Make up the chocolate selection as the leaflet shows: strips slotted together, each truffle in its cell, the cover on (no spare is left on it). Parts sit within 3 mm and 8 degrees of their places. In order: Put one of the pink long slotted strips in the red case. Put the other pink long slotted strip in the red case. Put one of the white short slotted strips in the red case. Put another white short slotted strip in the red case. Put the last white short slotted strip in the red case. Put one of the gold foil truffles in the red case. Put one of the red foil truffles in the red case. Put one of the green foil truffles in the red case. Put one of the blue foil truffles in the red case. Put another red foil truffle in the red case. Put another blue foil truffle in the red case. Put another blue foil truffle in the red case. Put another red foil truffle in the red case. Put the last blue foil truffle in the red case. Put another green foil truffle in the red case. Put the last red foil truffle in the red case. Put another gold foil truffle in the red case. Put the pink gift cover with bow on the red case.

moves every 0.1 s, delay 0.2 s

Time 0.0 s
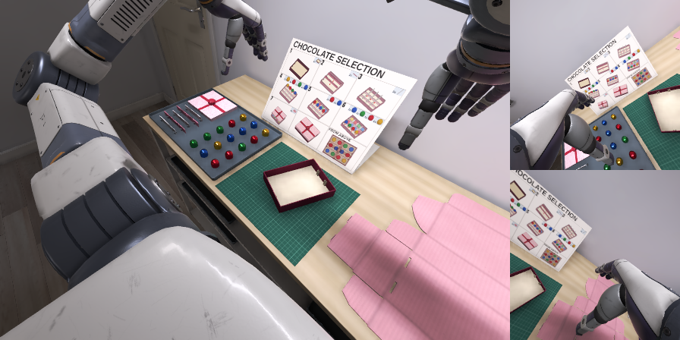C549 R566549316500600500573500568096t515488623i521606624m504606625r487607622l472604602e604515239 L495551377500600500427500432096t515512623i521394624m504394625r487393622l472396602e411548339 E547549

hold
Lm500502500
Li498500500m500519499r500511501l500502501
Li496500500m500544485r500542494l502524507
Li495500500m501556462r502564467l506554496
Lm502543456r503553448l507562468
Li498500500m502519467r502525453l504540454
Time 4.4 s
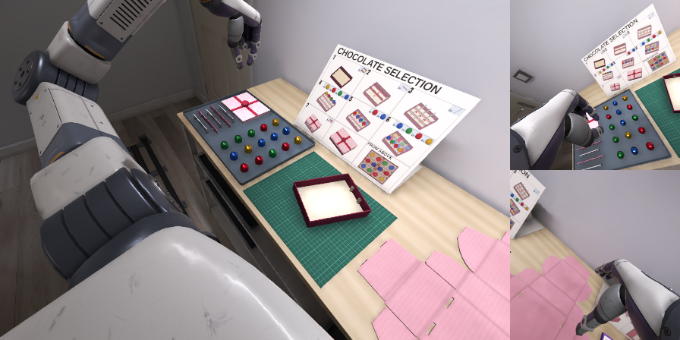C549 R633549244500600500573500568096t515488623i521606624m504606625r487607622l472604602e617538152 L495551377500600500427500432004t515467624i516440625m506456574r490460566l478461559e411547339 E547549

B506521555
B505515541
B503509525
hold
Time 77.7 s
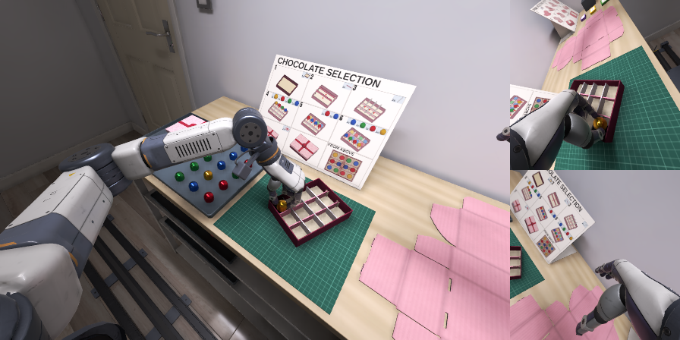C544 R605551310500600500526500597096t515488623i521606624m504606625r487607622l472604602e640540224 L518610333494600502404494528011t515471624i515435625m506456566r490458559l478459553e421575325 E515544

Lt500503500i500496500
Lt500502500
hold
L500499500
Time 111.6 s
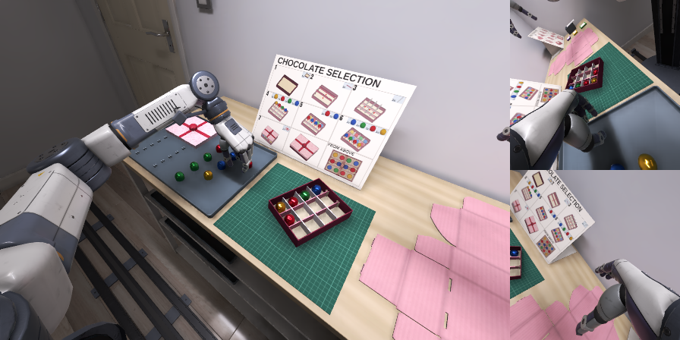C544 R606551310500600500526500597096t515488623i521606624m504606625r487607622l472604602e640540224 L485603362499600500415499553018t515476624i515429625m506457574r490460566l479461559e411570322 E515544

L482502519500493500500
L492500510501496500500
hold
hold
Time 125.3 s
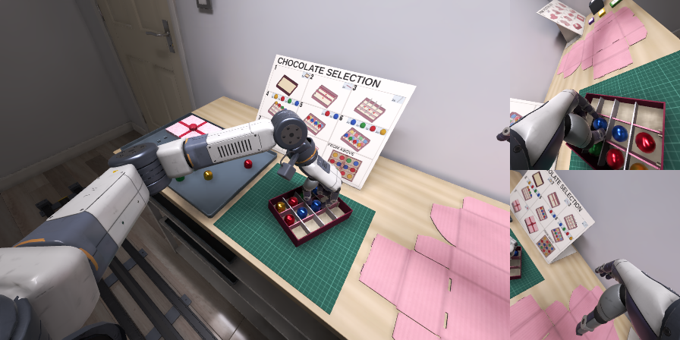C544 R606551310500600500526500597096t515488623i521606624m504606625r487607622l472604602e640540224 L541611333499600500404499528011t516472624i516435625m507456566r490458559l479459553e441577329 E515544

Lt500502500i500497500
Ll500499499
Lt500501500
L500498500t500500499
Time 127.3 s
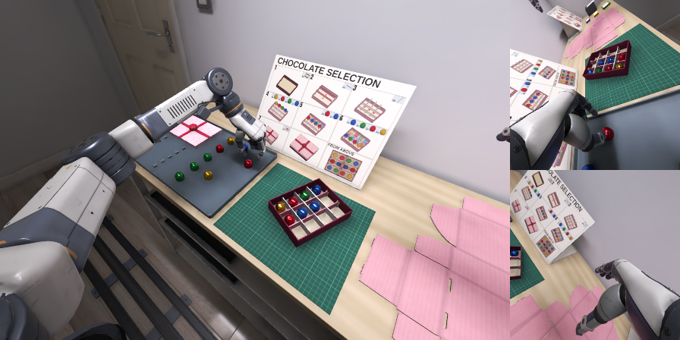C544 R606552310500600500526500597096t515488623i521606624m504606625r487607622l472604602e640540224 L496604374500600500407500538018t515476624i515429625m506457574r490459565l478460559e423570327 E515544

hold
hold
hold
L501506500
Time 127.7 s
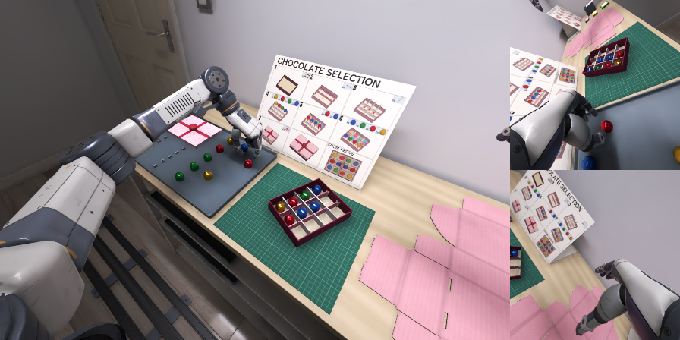C544 R606551310500600500526500597096t515488623i521606624m504606625r487607622l472604602e640540224 L495604376499600501407499538018t515476624i515429625m506457574r490460566l479461560e423570327 E515544

L501512500
L500516500
L500515501
L500513501499500500500e501502500
L500511500
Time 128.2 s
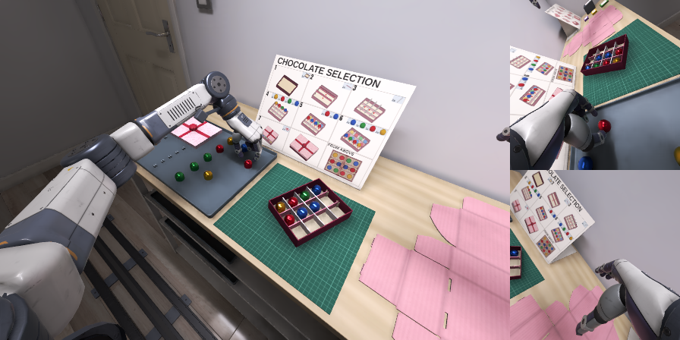C544 R605551310500600500526500597096t515488623i521606624m504606625r487607622l472604602e640540224 L495608376499600501407499538018t515476624i515429625m506457574r490460566l479461560e423572327 E515544

L500506500
hold
hold
Lt500496500i500505500
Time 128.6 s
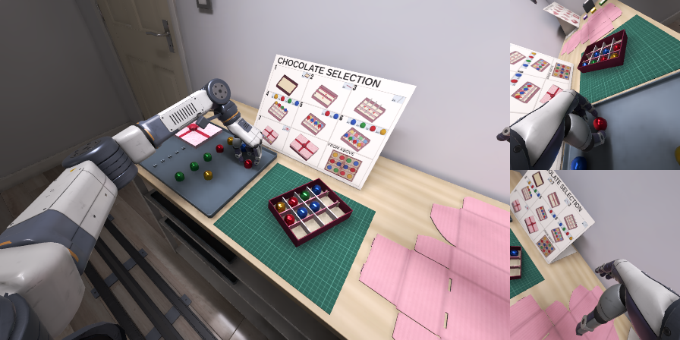C544 R605551310500600500526500597096t515488623i521606624m504606625r487607622l472604602e640540224 L495613376499600500407499538018t515476624i515429625m506457574r490460566l479461560e423573327 E515544

hold
Li500505500
Lt500497500i500505500
Lt499497500i499501500
Lt500496499i500505498m500500499l500500499
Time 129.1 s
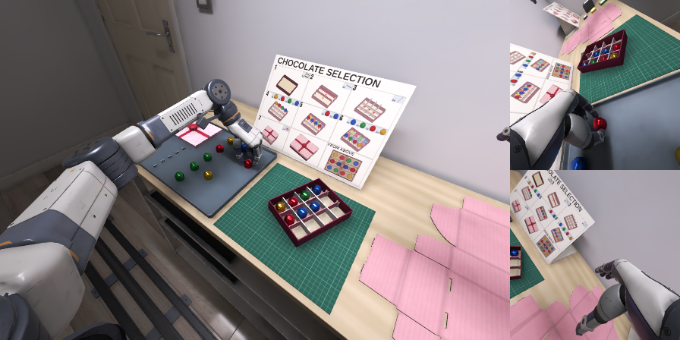C544 R605551310500600500526500597096t515488623i521606624m504606625r487607622l472604602e640540224 L495613376499600500407499538013t516473624i516433626m506457574r490460566l479461560e423573327 E515544

Lt500491498i501510497m500500497r500500497l500500498
Lt501487496i502515495l501500497
L500495500i502513496m500500497r500500497
L501485499t501486496i502513496m500500497r500500497l501499497
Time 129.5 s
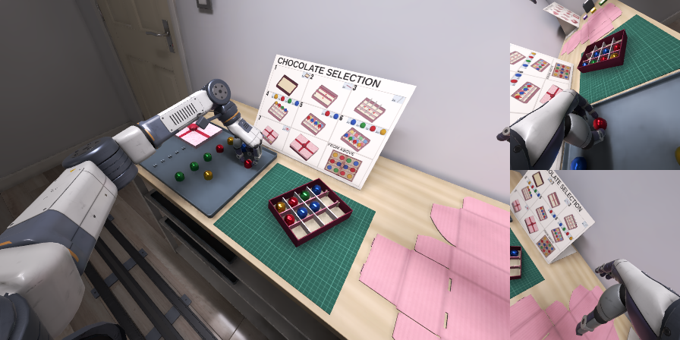C544 R605551310500600500526500597096t515488623i521606624m504606625r487607622l472604602e640540224 L495613376499600500407499538011t515472624i515435625m506456573r490460565l479461559e423573327 E515544

L508475495500503500500m500500497r500500497
L519471487500507500500m500500497r500500497l500500498
L531475479500511500500m500500497r500500497l500500498
L540485472500514501500
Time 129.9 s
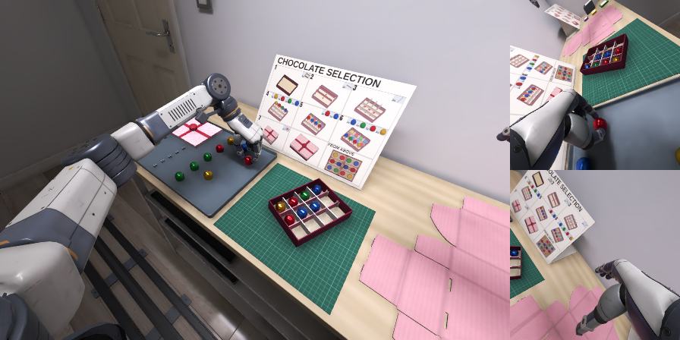C544 R606551310500600500526500597096t515488623i521606624m504606625r487607622l472604602e640540224 L496607375499600500408499539010t515471624i515436625m506456569r490460561l479460555e424571327 E515544

L545494469500516501500m500500497r500499497l500499498e531497507
L547500468500517500500e533500505
L547502468500517500500m500500497l500499498e536500504
L547503467500517500500e540501503
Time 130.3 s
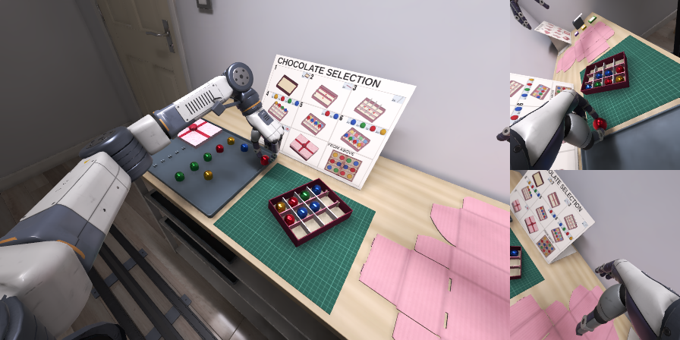C544 R605551310500600500526500597096t515488623i521606624m504606625r487607622l472604602e640540224 L510600366499600500416499555010t515471624i515436625m507456566r490460559l479460553e433568330 E515544

L547503468500516500500m500499498r499499499l500499499e541500501
L546503468500516499500e541500499
L545502469499516499500e544498497
L543502470499515500500r500498499
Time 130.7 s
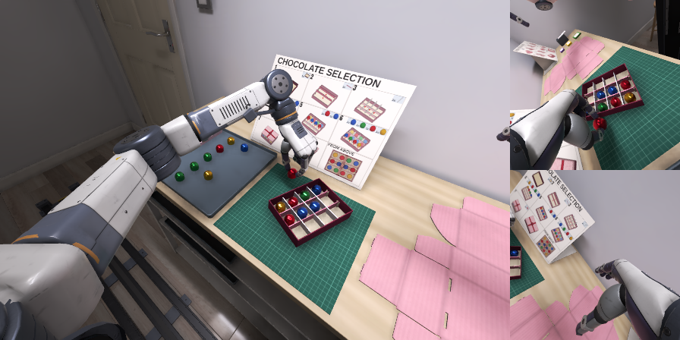C544 R605551310500600500526500597096t515488623i521606624m504606625r487607622l472604602e640540224 L529601353499600501432498573010t515471624i515436625m507456563r490459557l478459551e449569331 E515544

L536502475500513500500
L526502482501509500500
L515501490500505499500
L506500496500502499500
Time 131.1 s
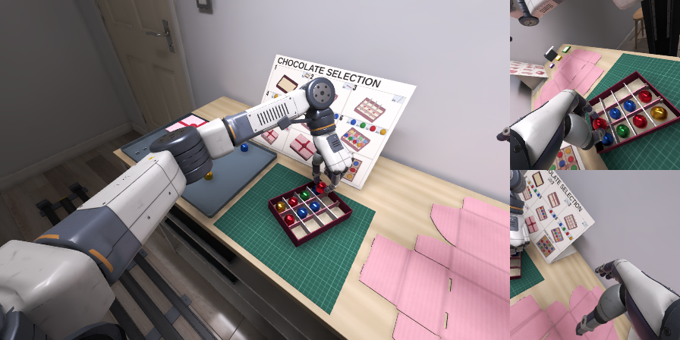C544 R605551310500600500526500597096t515488623i521606624m504606625r487607622l472604602e640540224 L546602341499600500448499585010t515471624i515436625m507455563r490457556l478458551e466568330 E515544

hold
L500500500
hold
hold
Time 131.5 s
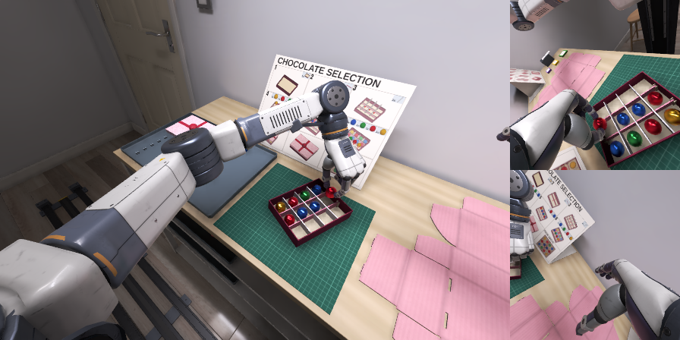C544 R605551310500600500526500597096t515488623i521606624m504606625r487607622l472604602e640540224 L550603338500600501452499588010t515471624i515436625m507455563r490457556l478458551e470568329 E515544

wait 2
L500506500500500501500t500490498i501510498
L500511500t500493498i501507498
L500514499t500494499i501506499
L500512500t500495499i501505499m500500501r500500501
L500511500t500496499i501504499m500500502r500501502l500501501
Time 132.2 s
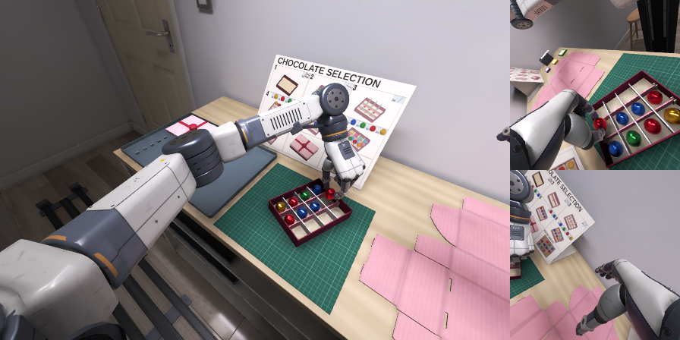C544 R606551310500600500526500597096t515488623i521606624m504606625r487607622l472604602e640540224 L550605338499600501452499588011t515471624i515436625m507455563r490457556l478458551e470569328 E515544

L500508500t500497499m500501503r500501503l501501502
L500505500i500504499m500501503r500501503l501501503
L500502500t500498500i500502500m500500502l500500501
Lt500499500i500501500m500499499r500500499l500500499
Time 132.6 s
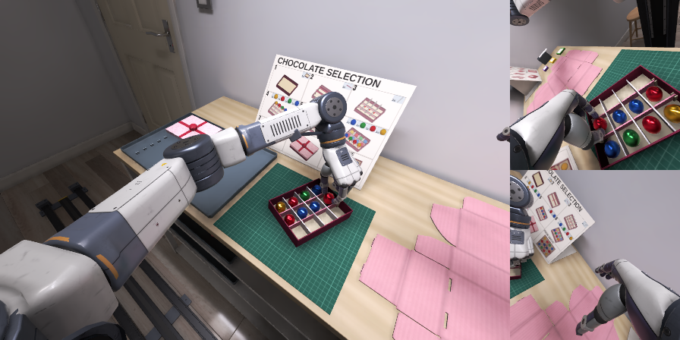C544 R606551310500600500526500597096t515488623i521606624m504606625r487607622l472604602e640540224 L550609338499600501452499588012t515472624i515435625m507456564r490458558l478459552e470571328 E515544

Lt500501500i500499500m500500498
Lt500503500i500497500m500500498
Lt500504500i500496500m500500499
Lt500502500i500496500m500500501
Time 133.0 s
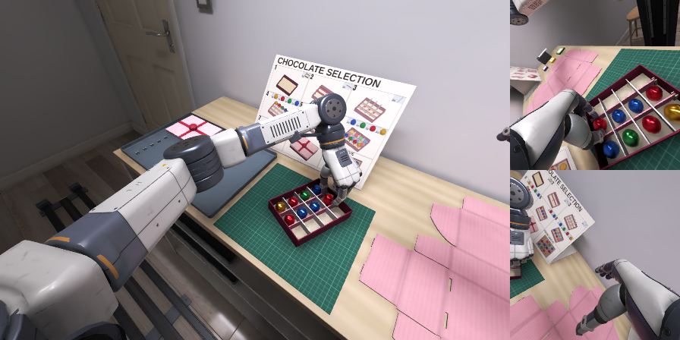C544 R606551310500600500526500597096t515488623i521606624m504606625r487607622l472604602e640540224 L550610338499600501452499588013t515473624i515435626m507455565r490458558l478459553e470571328 E515544

Lt500501500m500501505r500500503l500500503
Lm500501507r500500504l500501503
L500498500m500501507r500501503
L500489500m500500505r500500502l501502503
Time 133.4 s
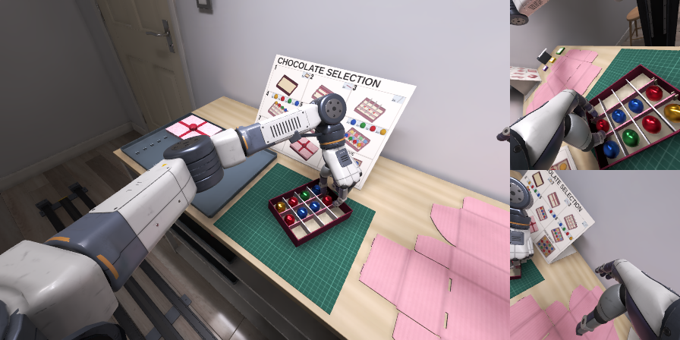C544 R606551310500600500526500597096t515488623i521606624m504606625r487607622l472604602e640540224 L550610338499600501452499588018t515476624i515430626m507456565r490458558l478460553e470571328 E515544

L500479501500499500500r500500502l501501503
L500474505500496500500m499499502r500500502
L500475508500492500500r500500502l500500502e496485504
L500485513499488500500r500500502e493490503
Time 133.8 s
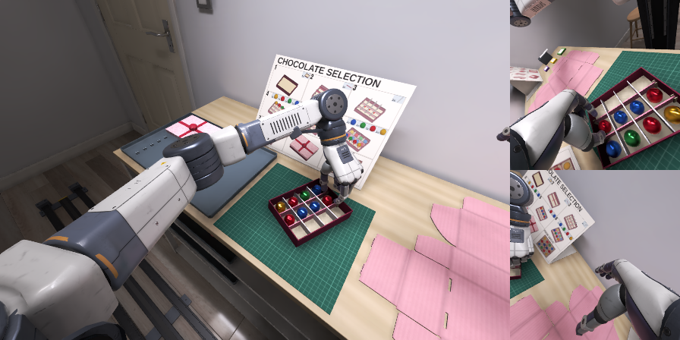C544 R605551310500600500526500597096t515488623i521606624m504606625r487607622l472604602e640540224 L550606338499600501452499588018t515476624i515430626m507457573r490458562l479462557e470569328 E515544

L500494515499486500500m500500501e493494503
L500500513500488499500r500501501l500499501e493501502
L500500509500491499500r500501501e494501502
L500500505
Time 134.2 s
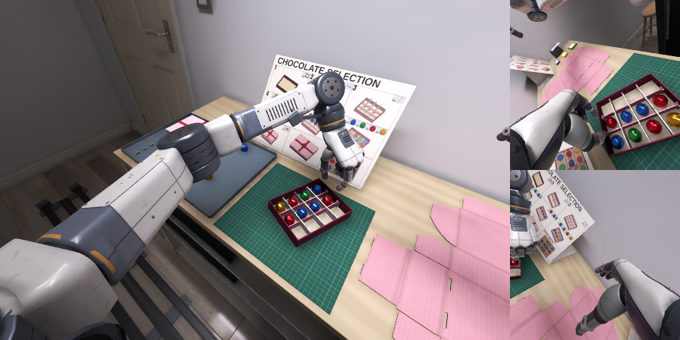C544 R605551310500600500526500597096t515488623i521606624m504606625r487607622l472604602e640540224 L550599343499600500439500580018t515476624i515430626m506456574r490459565l479462559e468565329 E515544

hold
Lr500500501
hold
hold
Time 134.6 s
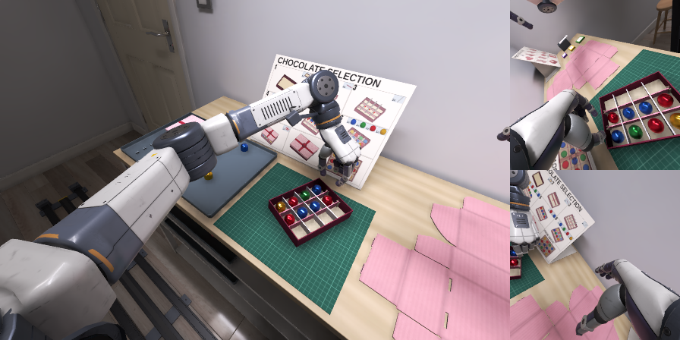C544 R606551310500600500526500597096t515488623i521606624m504606625r487607622l472604602e640540224 L550599345500600500433500574018t515476624i515430626m506457574r490460566l478461560e467565330 E515544

L492501506500496501500
L484502514500491501500
L473502524500486501500
L466503530500483501500
L462503533500481501500
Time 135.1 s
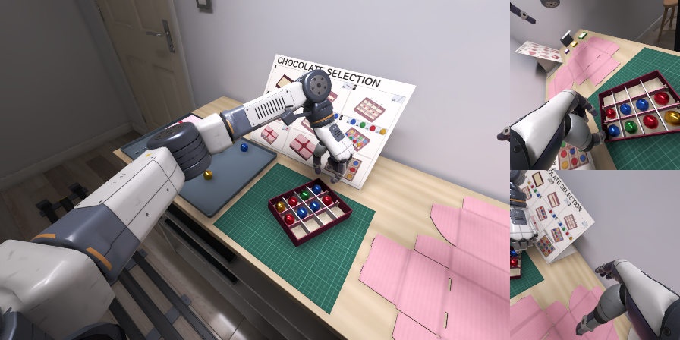C544 R605551310500600500526500597096t515488623i521606624m504606625r487607622l472604602e640540224 L546599349499600500428499569018t515476624i515430626m506457574r490459566l478461560e464566330 E515544

L462503534500480501500
L462503534500481501500e466498501
L462503534501481501500
L461503534501480501500
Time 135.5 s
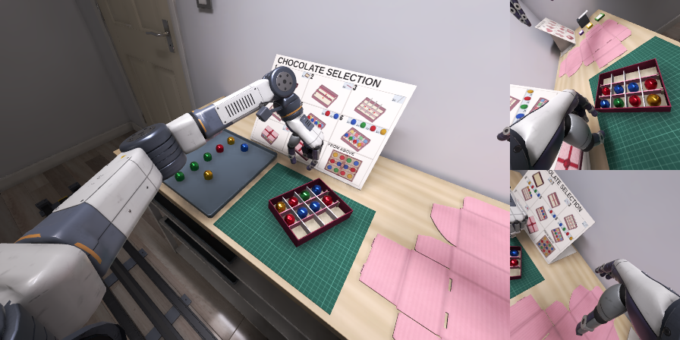C544 R606551310500600500526500597096t515488623i521606624m504606625r487607622l472604602e640540224 L530601363497600499411498545018t515476624i515430626m506457574r490459566l478461560e447567332 E515544

L461503534501480501500
L462504534501480501500
L462503534501481502500
L462503534501480502500
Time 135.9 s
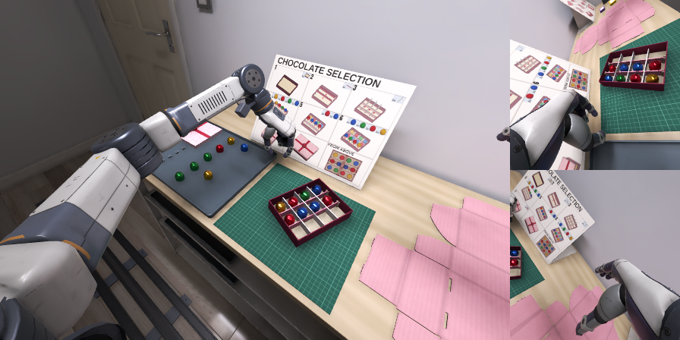C544 R606551310500600500526500597096t515488623i521606624m504606625r487607622l472604602e640540224 L516602375496600499403497522018t515476624i515430626m506457574r490459566l478461560e437567331 E515544

L462503534501480501500e480494497
L464504531501482501500
L466503530501483501500
L475502523501487501500
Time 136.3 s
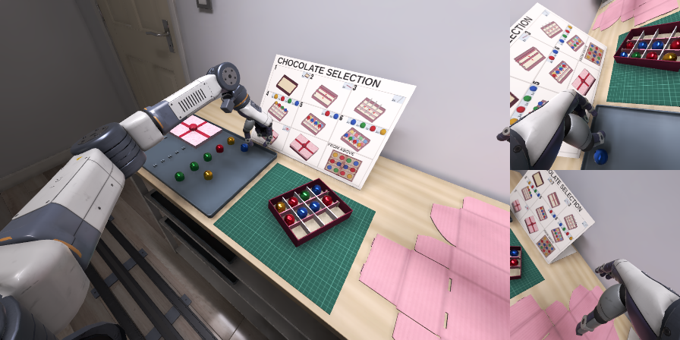C544 R605551310500600500526500597096t515488623i521606624m504606625r487607622l472604602e640540224 L501603389495600499400495495018t515476624i515430626m506457574r490459566l478461560e429566330 E515544

L483501516501491501500
L492500507
L497500502
hold
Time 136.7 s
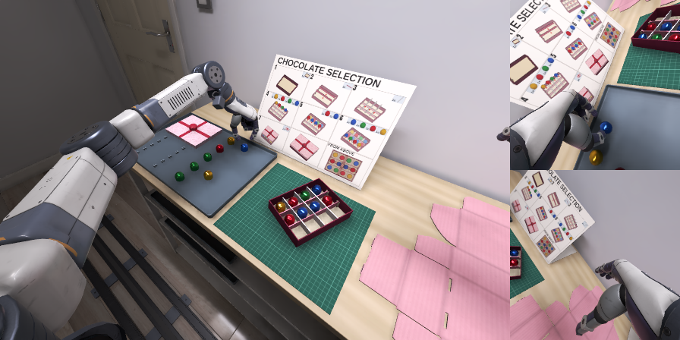C544 R606551310500600500526500597096t515488623i521606624m504606625r487607622l472604602e640540224 L491604397494600499403494478018t515476624i515430626m506457574r490459566l478461560e425565329 E515544

L500500500500500500500
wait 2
L500506500
L500513500
L500517500
L500516500
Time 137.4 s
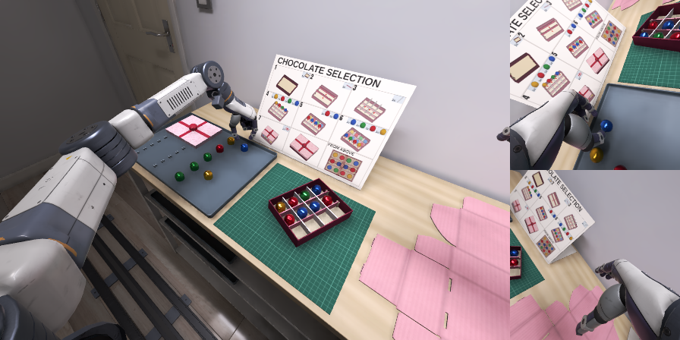C544 R605551310500600500526500597096t515488623i521606624m504606625r487607622l472604602e640540224 L491604397494600499403494478018t515476624i515430626m506457574r490459566l478461560e425565329 E515544

L500513499
L500511499
L500507500
hold
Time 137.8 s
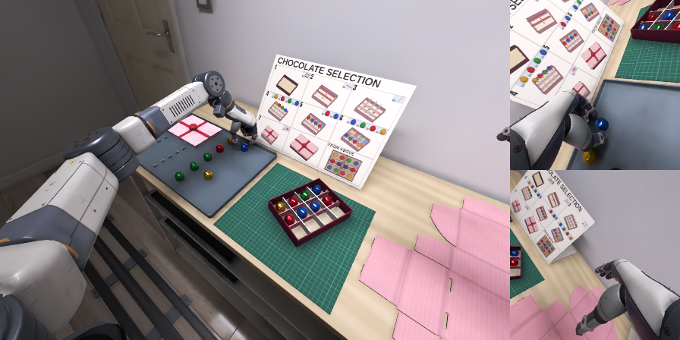C544 R605551310500600500526500597096t515488623i521606624m504606625r487607622l472604602e640540224 L491611397494600499403494478018t515476624i515430626m506457574r490459566l478461560e425568328 E515544

hold
Lt501495500i500506500
hold
Lt500496500i500506500
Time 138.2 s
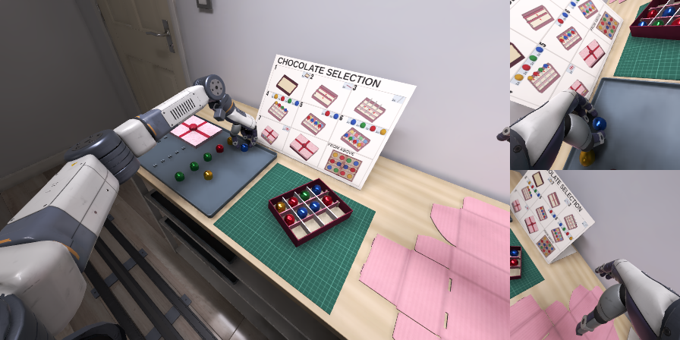C544 R605551310500600500526500597096t515488623i521606624m504606625r487607622l472604602e640540224 L491612397494600499403494478018t515476624i515430626m506457574r490459566l478461560e425569328 E515544

Lt500499500i500504500
Lt500496499i500506498m500500499r500500499
Lt501490497i502511496m500500497r500500497l500500498
L500498500t501485496i502514495l501500497
L500490499500499500500m500500497r500500497
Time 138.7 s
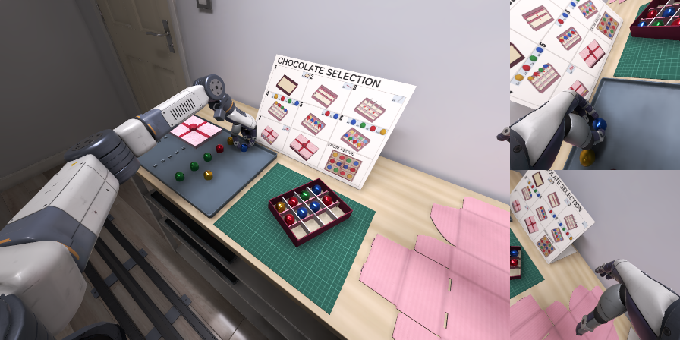C544 R605551310500600500526500597096t515488623i521606624m504606625r487607622l472604602e640540224 L491612397494600499403494478012t515473624i515436626m506457574r490459566l478461560e425569328 E515544

L502480497500498500500m500500497r500500497l501499497
L506473486500495499500m500500497
L512471473500490499500m500500497r500500497l500500498e478490495
L517479460500485500500m500500497r500500497l500500498e472493491
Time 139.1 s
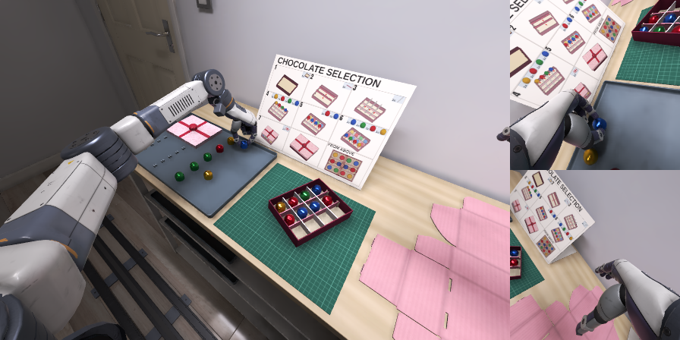C544 R606551310500600500526500597096t515488623i521606624m504606625r487607622l472604602e640540224 L491607396494600499403494476010t515471624i515437625m506456570r490459562l479460556e425568328 E515544

L522488452500482500500e475496491
L523498448500481499500m500500497r499499497l500499498e480499492
L524500448500481499500
L524501448499481499500m500500497l500499498
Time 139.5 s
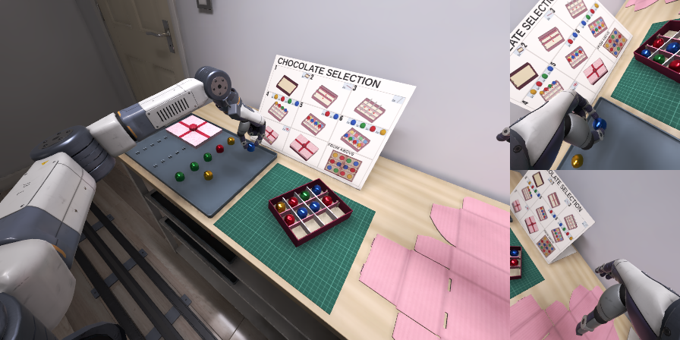C544 R606551310500600500526500597096t515488623i521606624m504606625r487607622l472604602e640540224 L499600380495600498410494457010t515471624i515437625m506456567r491460559l479460553e415565325 E515544

L524502448499481500500
L524502448499481500500m500499498r500499499
L523502449499481500500
L523502449499480500500
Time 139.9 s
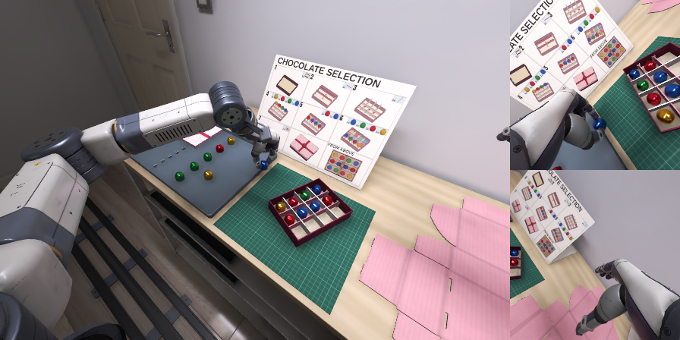C544 R606551310500600500526500597096t515488623i521606624m504606625r487607622l472604602e640540224 L508601359496600497424495435010t515471624i515437625m506456564r490459557l478459552e412565324 E515544

L523502449499480500500
L524502448500480500500e541501513
L524502448500481500500
L523502451499482500500
